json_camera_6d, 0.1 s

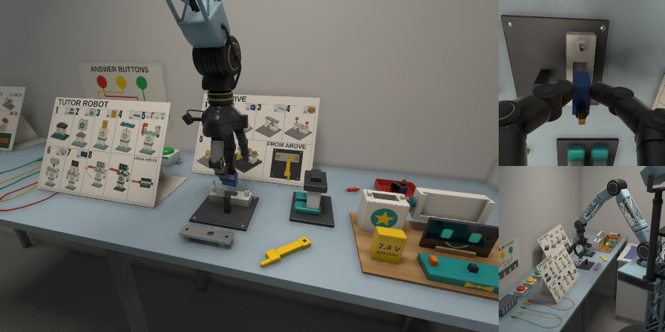R -64 10 625, 2 90 44, 25 -43 87, 14, tips 0 -20 175, 30 94 176, 0 18 177, -30 94 176. Base. Camera 369, 0 -91 -41
{"arm": {"position": [-0.064, 0.010, 0.625], "rotation": [-0.968, -0.094, 0.234, 0.251, -0.426, 0.869], "gripper": 0.014, "thumb": [0.000, -0.020, 0.175], "index": [0.030, 0.094, 0.176], "middle": [0.000, 0.018, 0.177], "ring": [-0.030, 0.094, 0.176]}, "base": [0.000, 0.000, 0.000]}

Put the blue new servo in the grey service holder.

{"arm": {"position": [-0.066, 0.029, 0.634], "rotation": [-0.970, -0.086, 0.228, 0.243, -0.438, 0.866], "gripper": 0.000, "thumb": [0.000, -0.005, 0.169], "index": [0.030, 0.094, 0.176], "middle": [0.000, -0.005, 0.167], "ring": [-0.030, 0.095, 0.176]}, "base": [0.000, 0.000, 0.000]}
